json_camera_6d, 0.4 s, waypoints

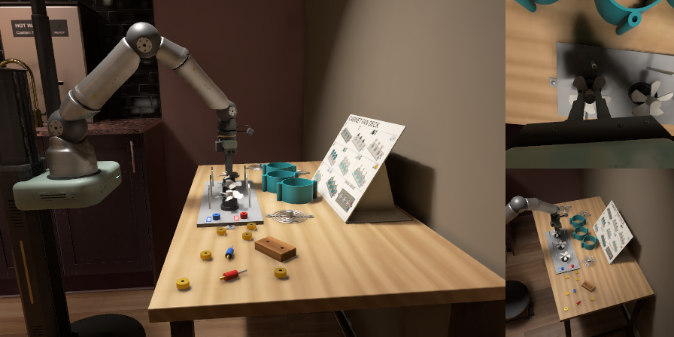R -90 9 1309, 3 98 22, 27 21 -94, 19. Camera 374, -2 -97 -23
{"arm": {"position": [-0.090, 0.009, 1.309], "rotation": [0.963, -0.083, 0.255, 0.267, 0.205, -0.942], "gripper": 0.019}}

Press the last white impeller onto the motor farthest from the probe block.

{"arm": {"position": [-0.089, 0.017, 1.311], "rotation": [0.963, -0.079, 0.256, 0.267, 0.210, -0.940], "gripper": 0.000}}
